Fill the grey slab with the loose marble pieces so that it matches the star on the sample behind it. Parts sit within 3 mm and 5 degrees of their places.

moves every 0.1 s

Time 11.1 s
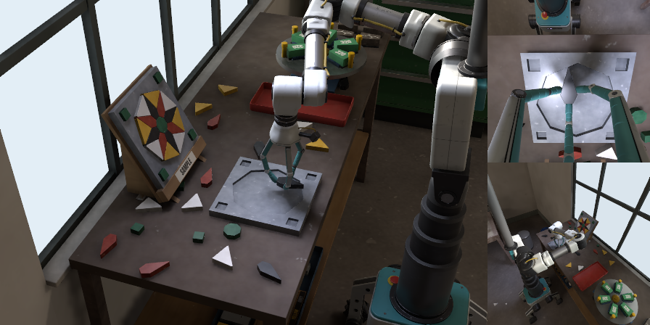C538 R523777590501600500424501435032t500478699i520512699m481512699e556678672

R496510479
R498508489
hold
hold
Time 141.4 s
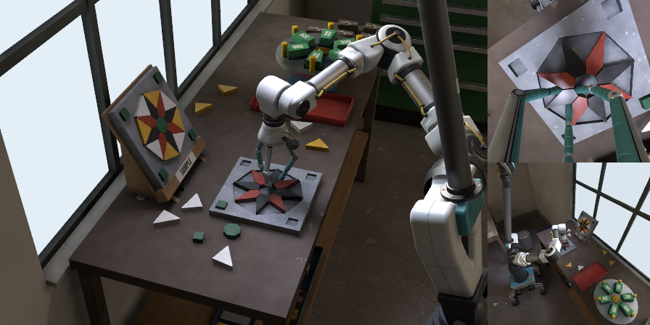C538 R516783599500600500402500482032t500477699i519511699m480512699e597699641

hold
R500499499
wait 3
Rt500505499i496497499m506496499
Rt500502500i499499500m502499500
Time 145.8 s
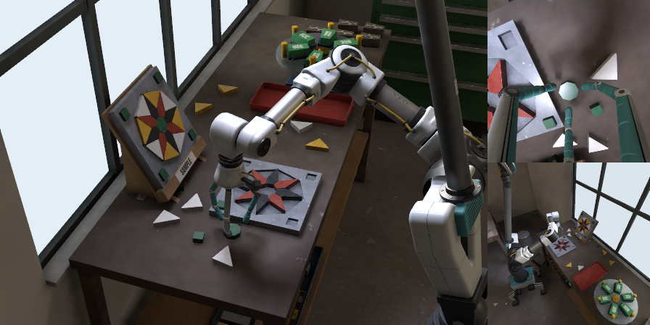C538 R488780552500600500406500466059t500464699i531518699m469518700e562697607

R500505498
R500507498
R501509498
R501510499
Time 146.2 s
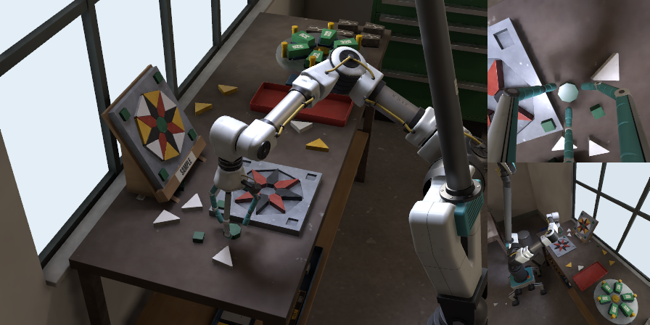C538 R488783552500600500406500466059t500464699i531518699m469518700e561698607

R501509499
R500507500
R500504499
hold
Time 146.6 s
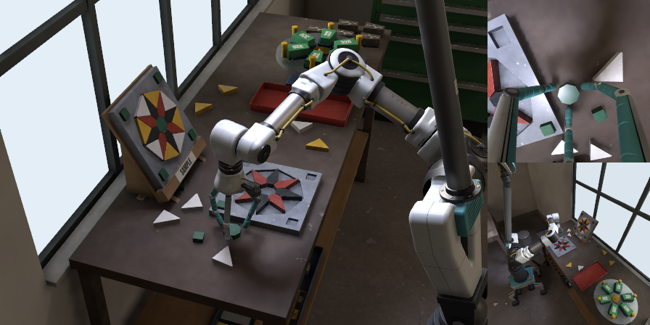C538 R488785552500600500406500466059t500464699i531518699m469518700e561699607

hold
Rt500503500i498499500m502498500
Rt500505500i496498500m504497500
Rt500505500i496498500m504497500
Rt500505500i496498500m505498500
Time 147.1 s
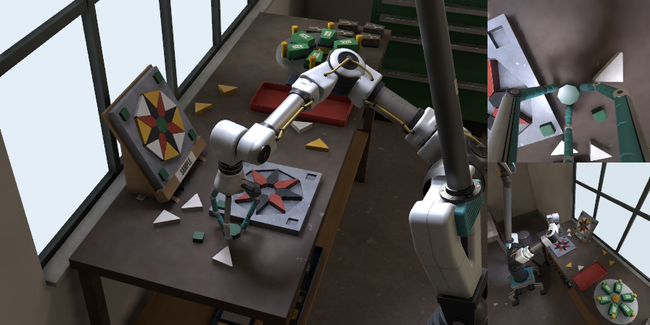C538 R488785552500600500406500466051t500469699i528516699m472516700e560699607

Rt500505500i496498500m505498500
Rt500505500i496497500m505498500
Rt500505500i496497500m505497500
Rt500502499i497498499m503497499
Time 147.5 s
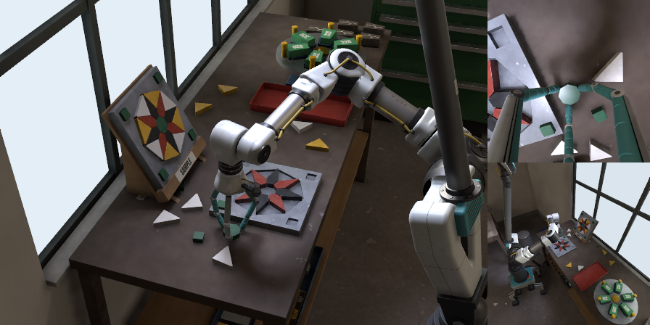C538 R488785552500600500406500466043t500473700i525514700m476515700e561699607

Rt500506498i491495497m509494497
Rt500507498i490495497
hold
Ri492495498
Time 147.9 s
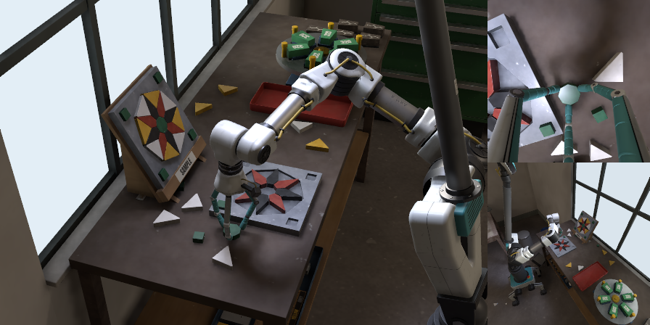C538 R488785552500600500406500466042t500473699i524514699m476514700e561699607

hold
hold
R501492499
R501485500
R504477504
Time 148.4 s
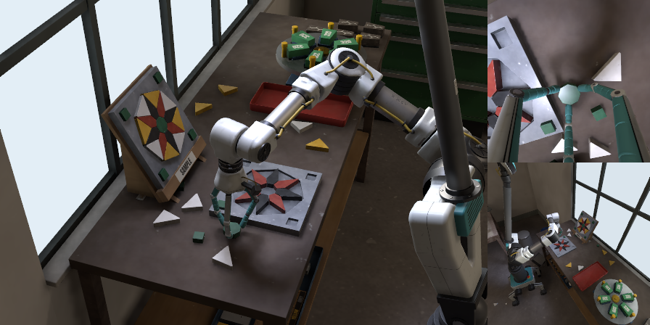C538 R488783552500600500406500466042t500473699i524514699m476514700e561699607

R508473510501502500500e510489506
R515474521501503500500e518485514
R523478531500505500500
R531485544500506500500
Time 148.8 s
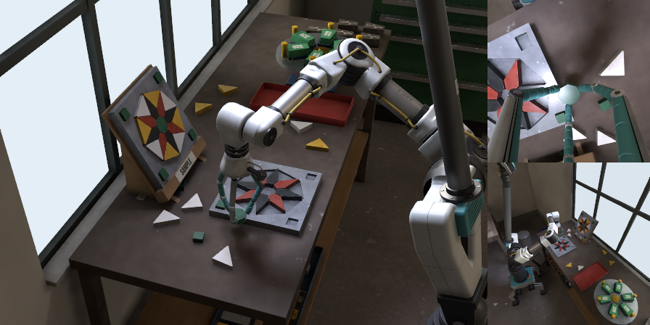C538 R492776559500600500405500469042t500473699i524514699m476514700e566694611

R537491553500507499500e540496543
R540495558500507499500e545499545
R541497559500508499500e547500543
R537500553500507500500e545502538
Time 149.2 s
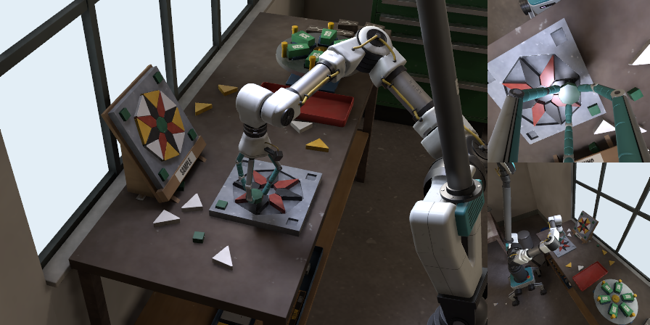C538 R504774578500600500403500477042t500473699i524514699m476514700e580693625

R532502545500506500500m509496498
R524503532
R516505521501503499500
R509505511
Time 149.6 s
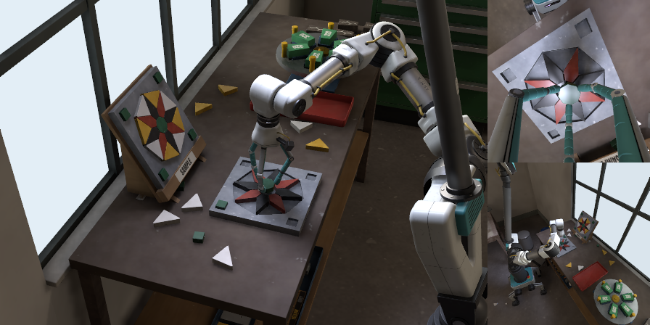C538 R511776588499600499402499481042t500473699i525514699m477514700e591694634

hold
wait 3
R500499499
R500499500500501500500
R500500500500502500500
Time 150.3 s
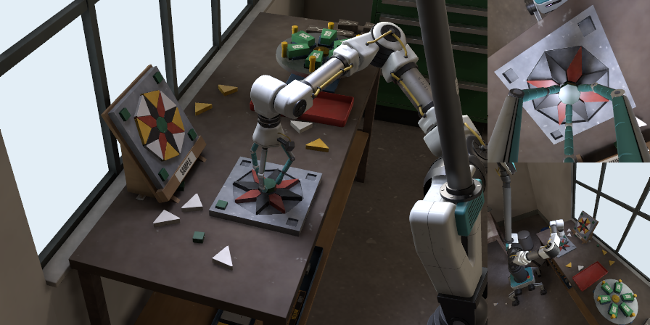C538 R512777590500600500402500482042t500473699i525514699m477514700e591694635

R500501500
R500502499
R500503499
R500504499
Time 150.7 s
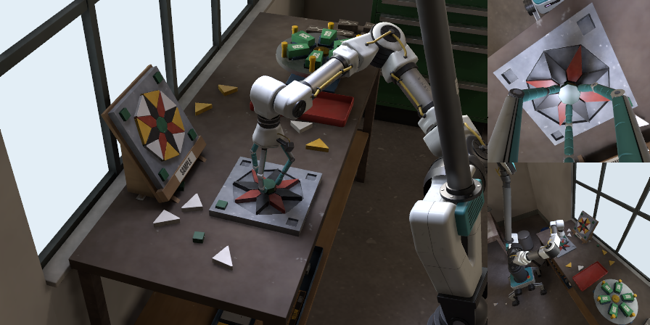C538 R512778590500600500401500484042t500473699i525514699m477514700e591695635

R501504499
R501503499
R501502499
R500501498
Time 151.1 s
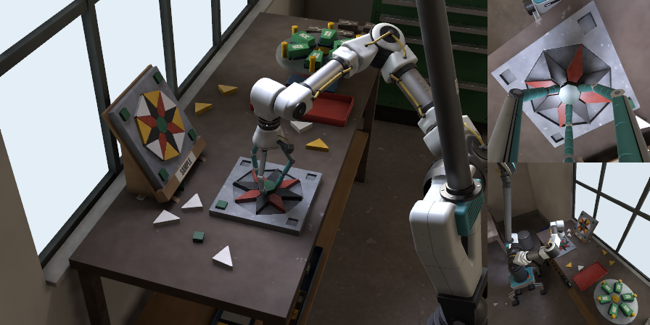C538 R512779590500600500401500484042t500473699i525514699m477514700e591695635

hold
hold
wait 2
Ri491496498
Rt500505499i493497498m506496498
